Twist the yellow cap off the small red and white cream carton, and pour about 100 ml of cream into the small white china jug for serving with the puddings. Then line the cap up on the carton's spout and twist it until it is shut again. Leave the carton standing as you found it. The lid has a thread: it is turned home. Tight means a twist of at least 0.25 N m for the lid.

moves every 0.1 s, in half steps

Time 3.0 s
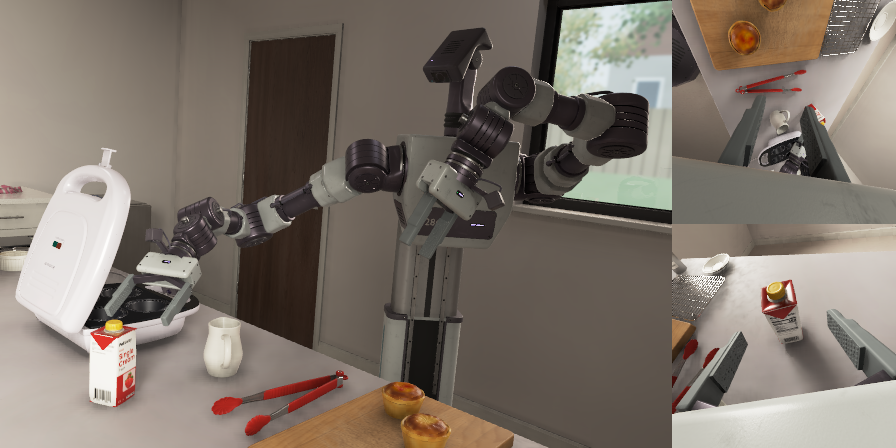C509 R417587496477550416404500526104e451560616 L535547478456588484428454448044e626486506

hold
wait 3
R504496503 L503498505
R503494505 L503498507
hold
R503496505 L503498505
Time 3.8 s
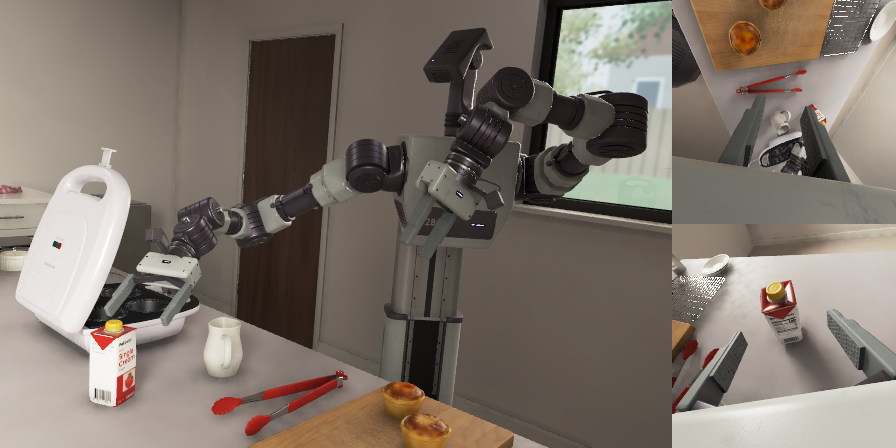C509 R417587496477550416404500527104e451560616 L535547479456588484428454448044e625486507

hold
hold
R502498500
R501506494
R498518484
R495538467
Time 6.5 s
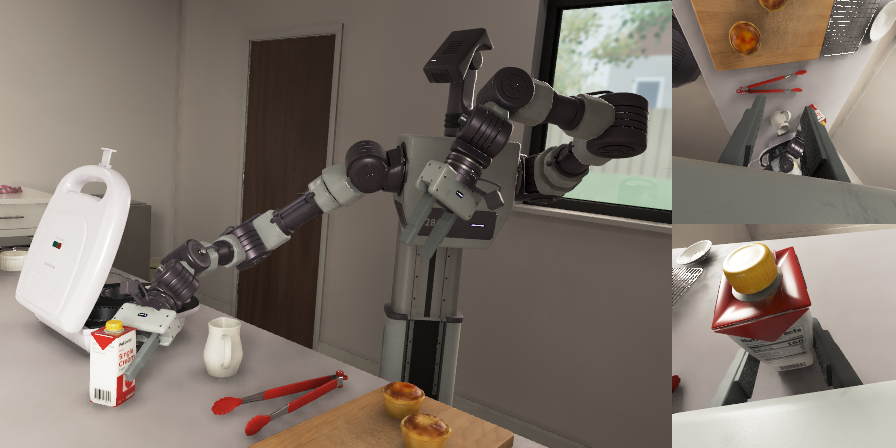C509 R413608477477550417404500526055e452570596 L535547479456588484428454448044e626486507

hold
hold
R502494500
R502488500
R504476499
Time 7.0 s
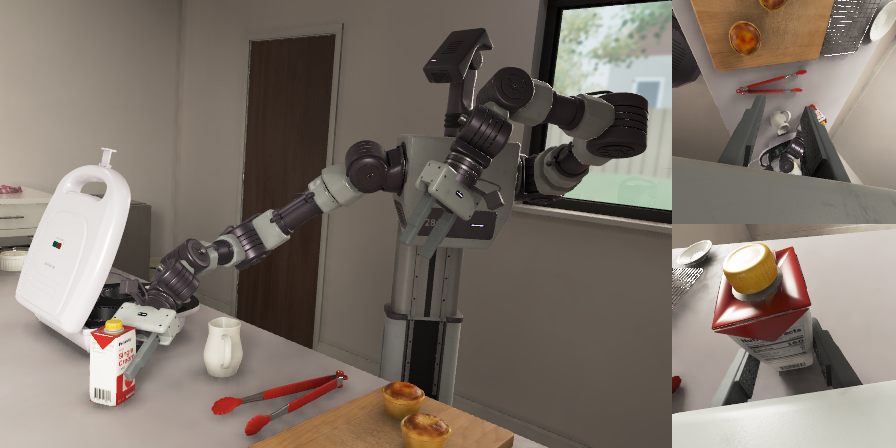C509 R413607477477550417404500526054e451570596 L535547479456588484428454448044e626486507

R506462499500498502500
R514450500499494504500
R528440504499488504500e485476506
R545440509501480506500e484474510
R561440511503474509500e482468513
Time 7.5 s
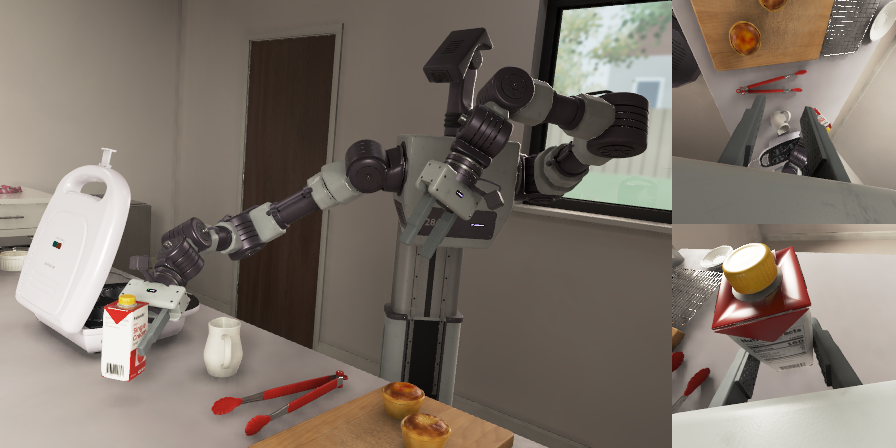C509 R419595477484550415401496517054e448565598 L535547479456588484428454448044e626486507

R577448510504468511500e482468511
R590456507504466513500e483468508
R595464502506464513500e482470499
R601470499506464513500e481470489
R602472495506462513500e479470481
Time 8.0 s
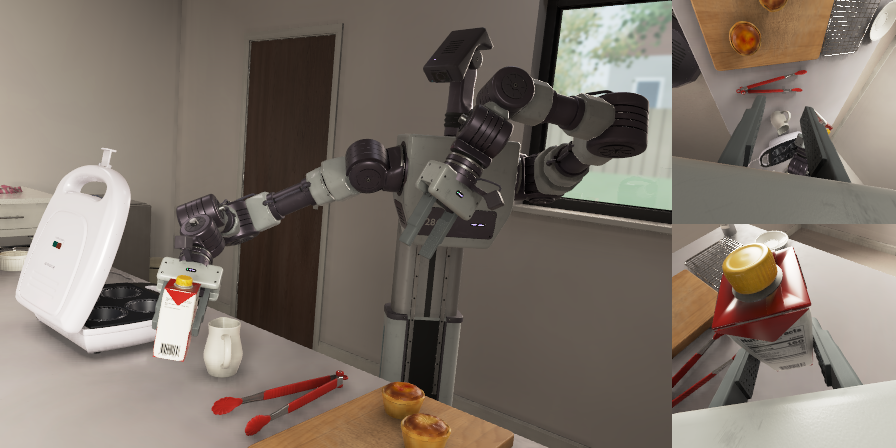C509 R442586478503554416402485487054e444557600 L535547479456588484428454448044e626486506

R604480495506462513500e480470475
R606482494506462515500e475458466
R608484492506464515500e467434463
R608484492506464513500e461406452
R611486490504462513500e460384440
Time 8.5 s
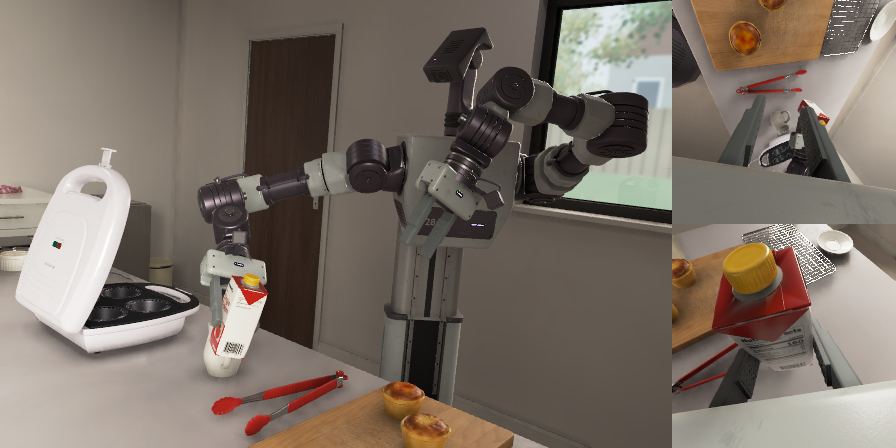C509 R466583476520560423412476458054e437543592 L535547479456588484428454448044e626486506

R611488490504462513500e469374423
R615492491504462513500e482376406
R615492489502462512500e497390396 L502500502
R619496489502462512500e510414390 L498508502e494504499
R617496491502464512500e520440392 L492520499e484514496
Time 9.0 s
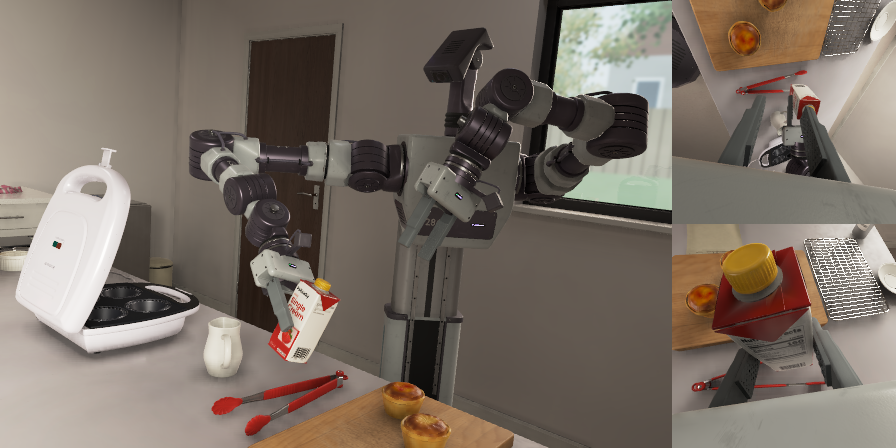C509 R494582473536566434434469432054e433515569 L535547479456588484428454448044e625486506

R616500493502464512500e528466391 L484532498
R602498491501468510500e530484405 L480542497
R584500494501474508500e527492425 L479544495
R563498497499480506500e522500445 L480540497
R542496500499486504500 L488526500
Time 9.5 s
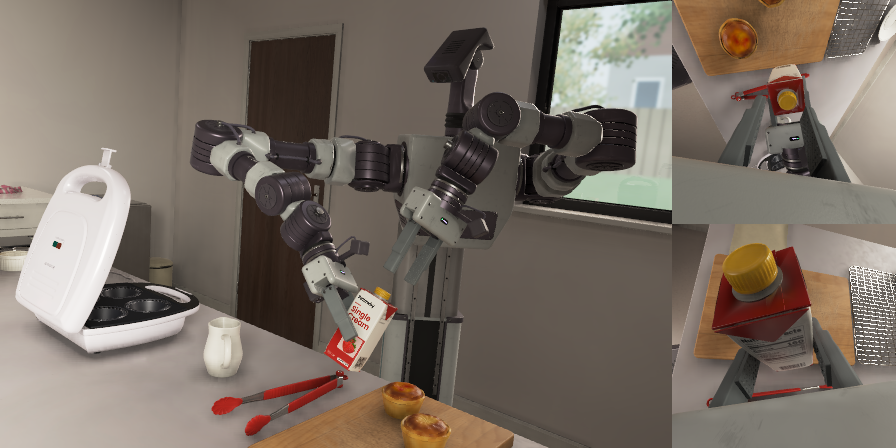C509 R519583471546571446457465417054e440510548 L529558477456588484428455448044e620493505

R524494502 L494512501
L500504502
hold
hold
L500504502500500500496
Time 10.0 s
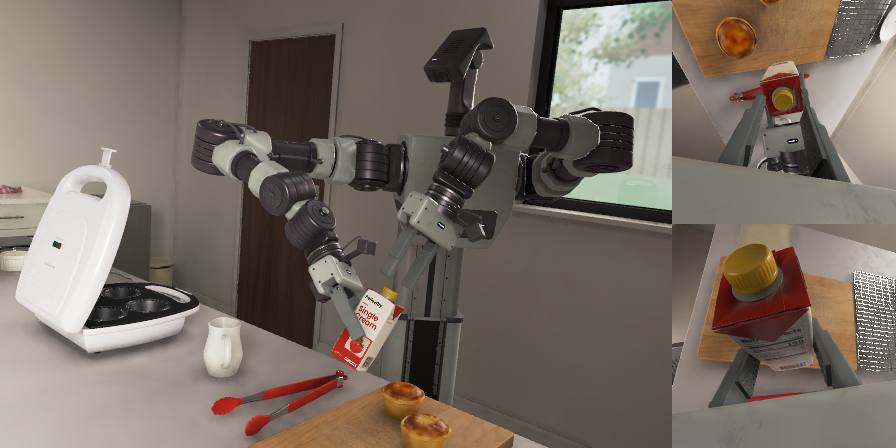C509 R521583471547571447459465416054e441510546 L529560476456588484428454448044e619494504

L498512502
L492522501
L488528498
L490526501
L494518501
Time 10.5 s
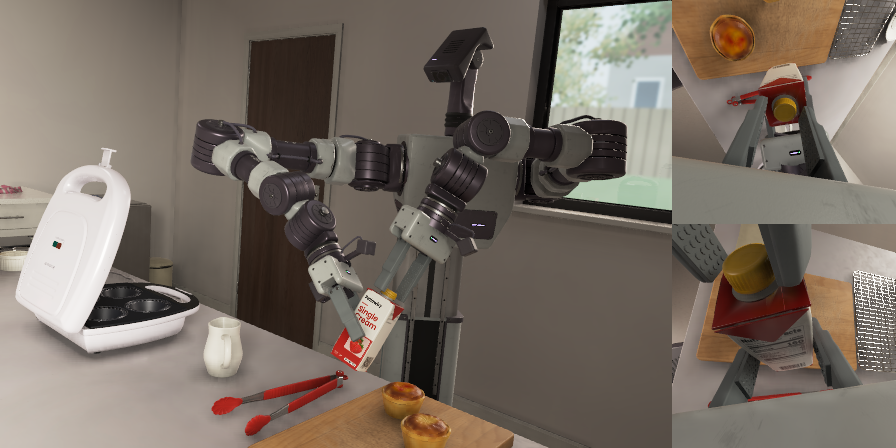C509 R520583471547571447459465416054e441510546 L526566476456588484428455448040e616497504

L500508502
hold
hold
hold
hold
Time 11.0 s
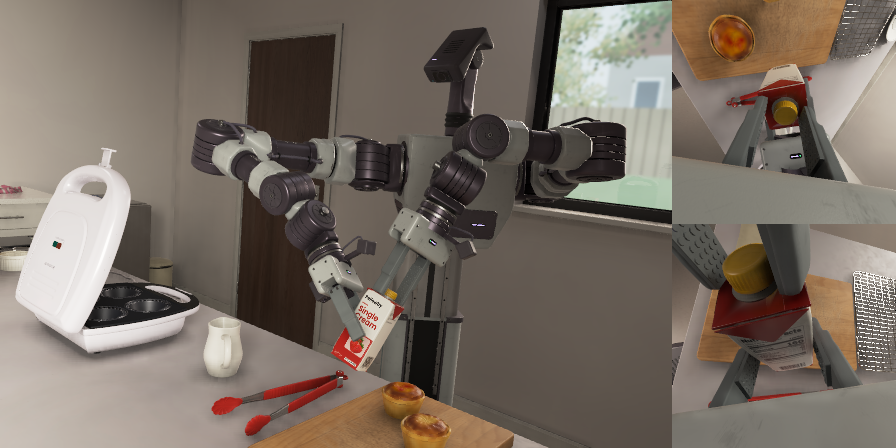C509 R521583471547571447459465416054e441510546 L526566476456588484428454448040e616498504

L502498502500500500477
hold
hold
hold
hold
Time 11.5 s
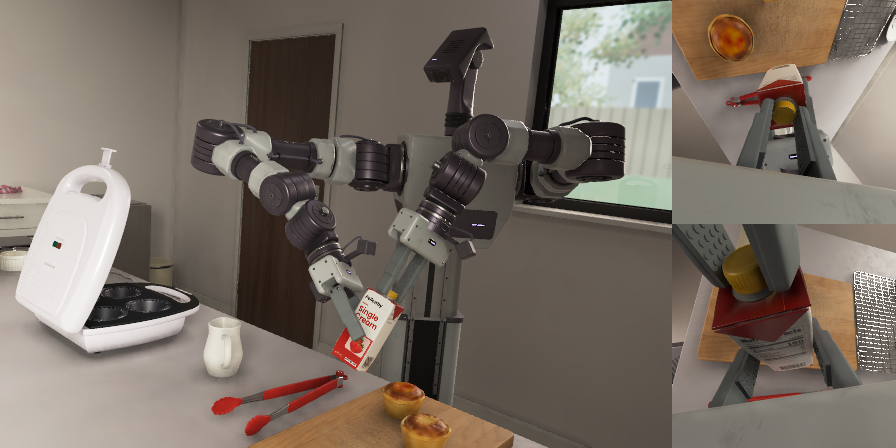C509 R521583471547571447459465416054e441510546 L526566475456588484428455448026e616498504

hold
hold
R502498502500500500500
L503498505504492503500
L503498505512476504500
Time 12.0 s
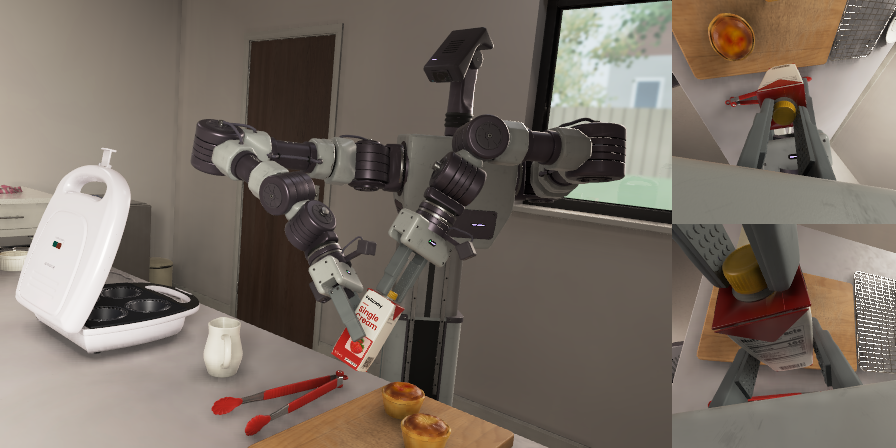C509 R521583471547571448460465415054e441510546 L526567476456588484430455445026e616499504

L504496503525452508500
L504496503538424514500
L504496503546406517500
R502496502498502500500 L503496505550400518500
L503496505552400518500
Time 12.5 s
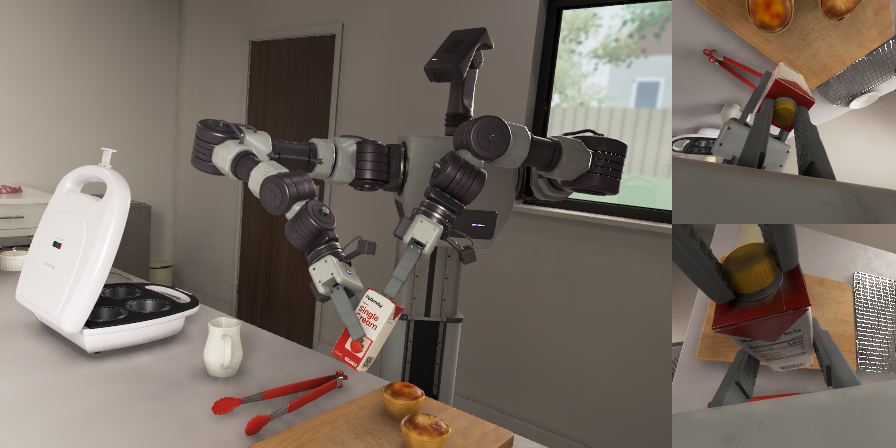C509 R521583471547571447459464416054e441510546 L526566475456588484483474405026e616504503

L503496505550402518500e496512499
L503498505550402518500e494494501
R502498502 L504496503550402518500
L504496503550402518500e494498501
L503496505552400518500
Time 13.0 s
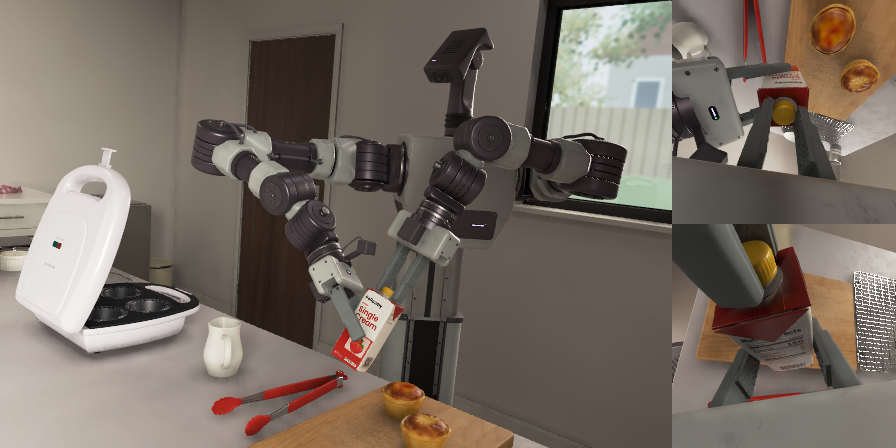C509 R521583471547571447459465416054e441510546 L526566475456588484570523432026e615506503

L506496503550400518500e496494501
L505496505552400518500
L506494503550402518500e500498500
L506496503550402518500e498498500
L504496503550402518500e494492501
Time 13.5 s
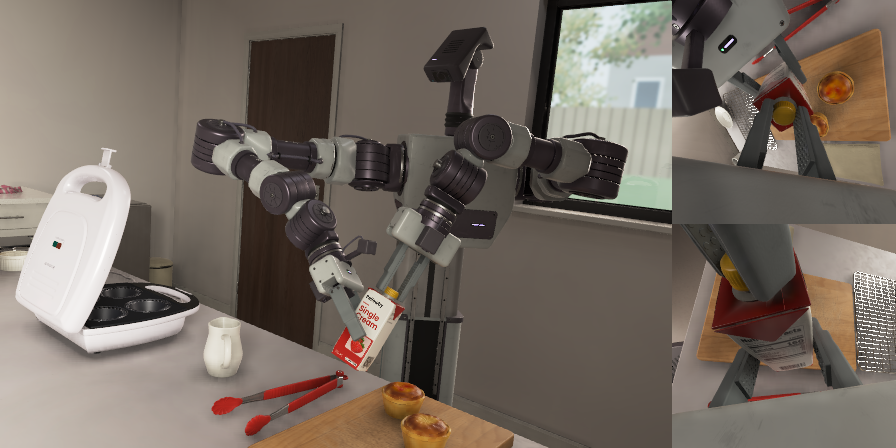C509 R521583471547571448459465416054e441509545 L526566476456588484585547523026e616506503

L503498505552400518500e496494501
L503496505550402518500
L506494503550402518500e500500500
L506496503550402518500e500502500
L506496503550402518500e496492501
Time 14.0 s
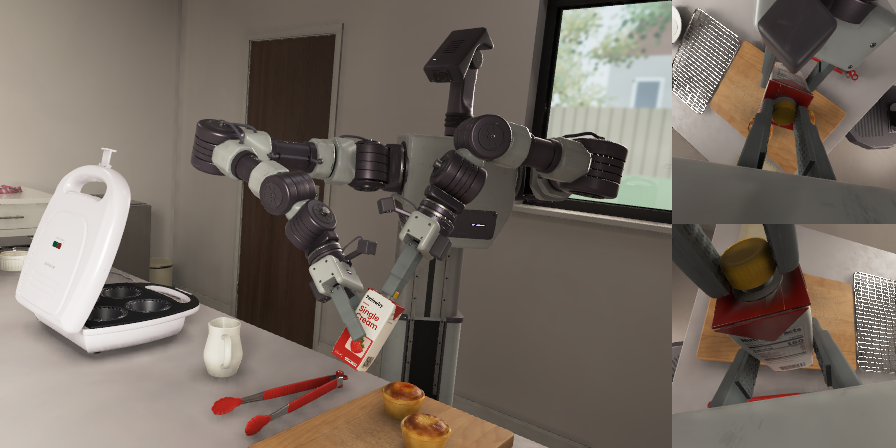C509 R521583471547571447460464416054e441510545 L526566476456588484524529593026e616505503

L505496505550402518500
L505494505550400518500e500500500
L503496505552402518500e500498500
L504496503550402518500e496492501
L506496503544412515500
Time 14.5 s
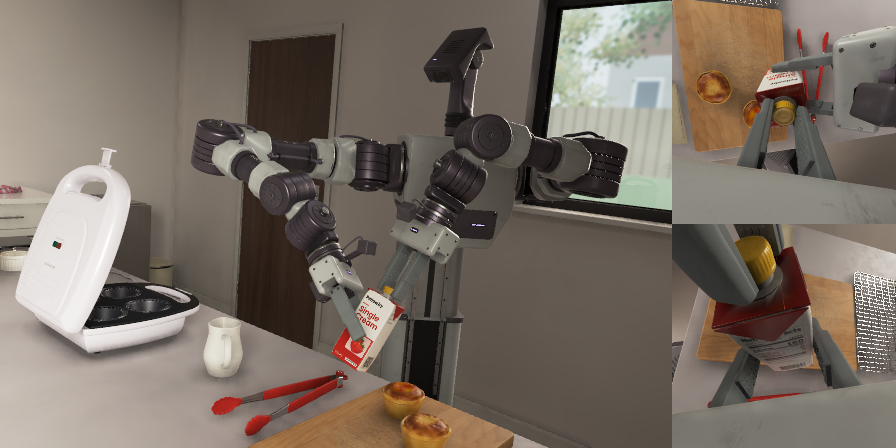C509 R521583471547571447460464416054e441510546 L526566476456588484441485580026e615505503

L505494505533436511500e500500500
L505494505521462507500e504492501
L507488505508484503500
L513478508e506476503
L519462509e516464504
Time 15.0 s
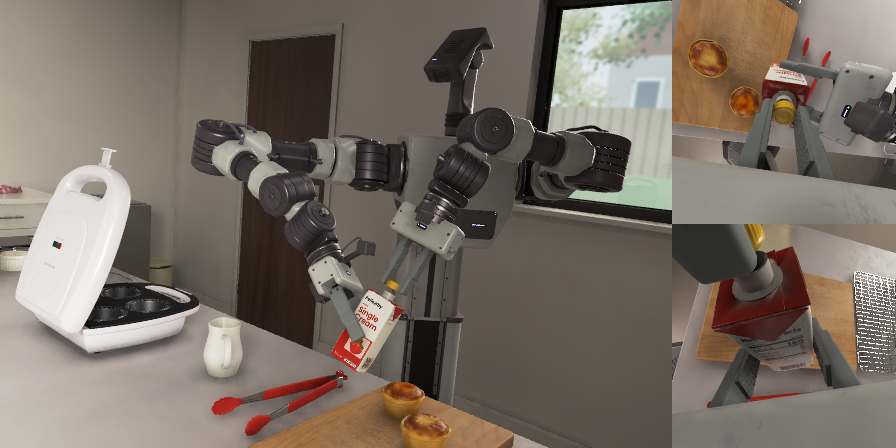C509 R520583471547571447459465416054e441510546 L528563476456588484425474561026e617502503

R501492506 L521462509500500500500e518464505
R496486512 L517468509e514474504
R491478519498502502500 L511480506e506486503
R483468530496504501500 L505490505
R478458537494504501500
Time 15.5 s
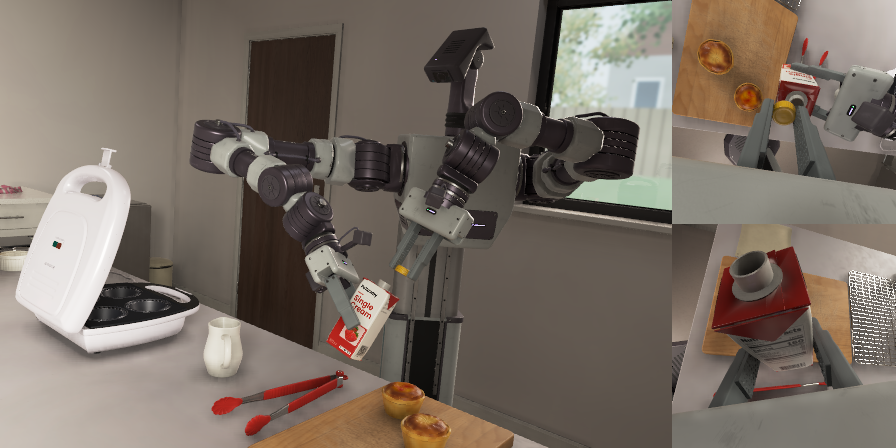C509 R518580474546570446458463417054e439510551 L531557477456588484425474561026e620496504

R476454541494506501500
R481462536
R488472525498502502500
R496484514
hold
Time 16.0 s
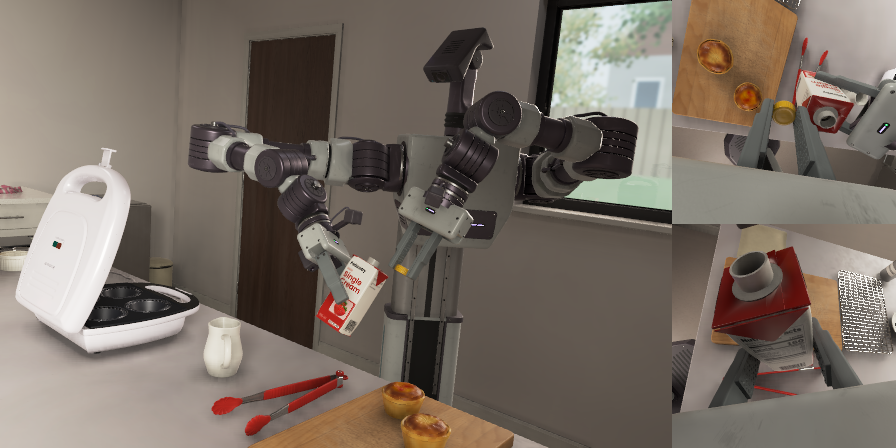C509 R513572481544569442456460419054e435511561 L530557477456588484425474561026e620496504

hold
hold
R501496504
hold
hold
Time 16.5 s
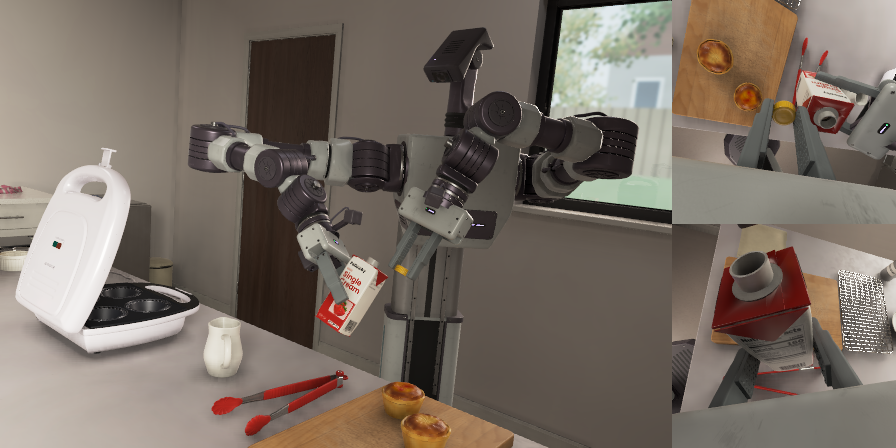C509 R513572481544569442457460419054e435511561 L530557477456588484425474561026e620496504

R499498506500502498500
R495500509501506494500
R487502518504510488500
R480504525507512483500
R471508534507516477500
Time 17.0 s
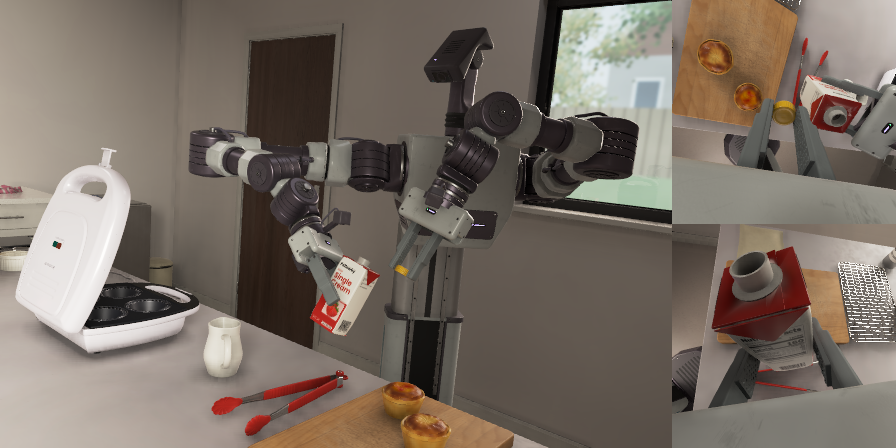C509 R510573484546567442447468421054e434514568 L530557477456588484425474561026e620496504

R466510539508520473500
R463512543508522471500
R463512543508522471500
R465512543508522471500e507540586
R465512543510522471500e512542585
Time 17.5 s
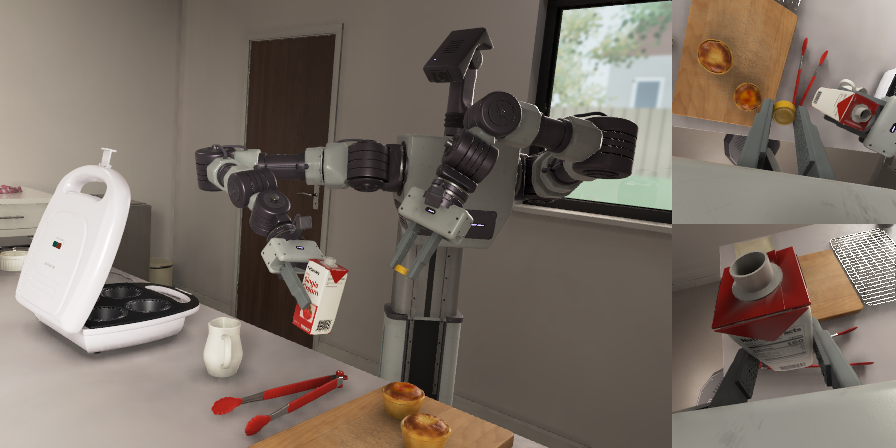C509 R500577494550560437427490432054e433524591 L530557477456588484425474561026e620496504

R465510545508524471500e517536588
R464512549508524471500e521528588
R466510552508524471500e527530587
R468510550508524471500e530524583
R468510552508526471500e536522582
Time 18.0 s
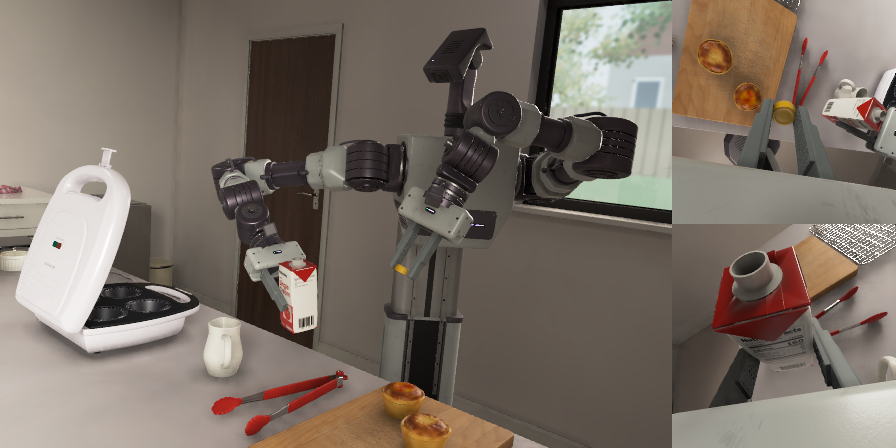C509 R490580506551552431415516449054e438532614 L530557477456588484425474561026e620496504

R468512554508526471500 L504500503
R468510554508526471500
R468510554508524473500
R468510554508526475500
R468510552506526475500
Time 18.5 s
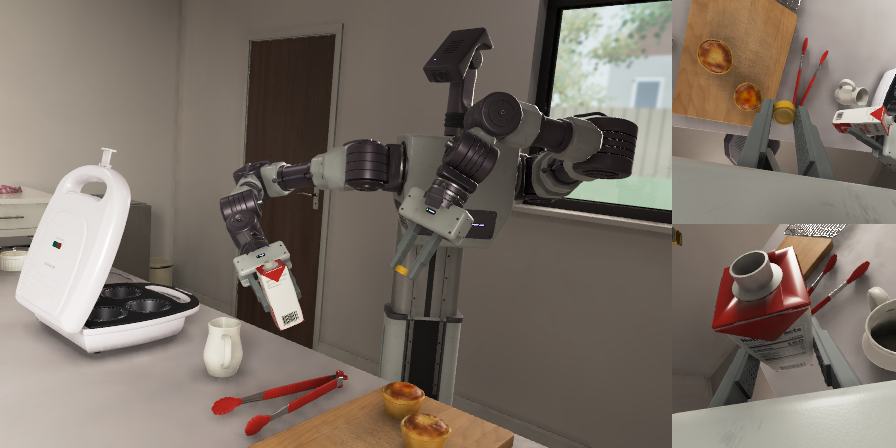C509 R481583519546546424413540472054e449534634 L530557477456588484425474561026e620497504

R473510547506522477500
R478508537505518482500e522482532
R484506526504512488500e506472515
R491502517501508492500e501478506
R497500508
